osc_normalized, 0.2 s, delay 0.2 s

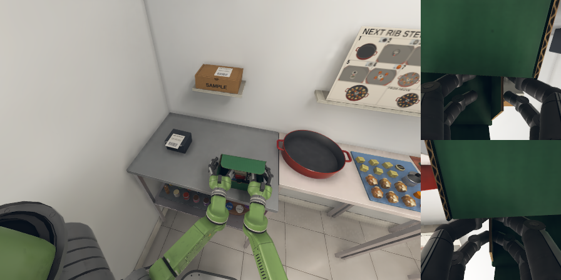R 570 -144 113, 99 -14 -4, 14 99 7, 0, tips 19 -6 145, 18 6 146, -18 7 146, -18 -6 147. L 576 40 113, 100 4 -4, -4 100 -7, 39, tips 18 28 146, 18 -27 146, -18 -27 146, -18 27 147. Base. Camera 110 14 749, 68 12 -72, 18 -98 0

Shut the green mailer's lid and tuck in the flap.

[0.000, 0.000, 0.000, 0.000, 0.000, 0.000, 1.00, 0.000, 0.000, 0.000, 0.000, 0.000, 0.000, 0.000, 0.000, 0.000, 0.000, 0.000, 0.000, -0.169, -0.001, 0.020, 0.101, 0.000, -0.059, 0.38, 0.000, 0.000, 0.000, 0.000, 0.000, 0.000, 0.000, 0.000, 0.000, 0.000, 0.000, 0.000, 0.000, 0.000, 0.000]
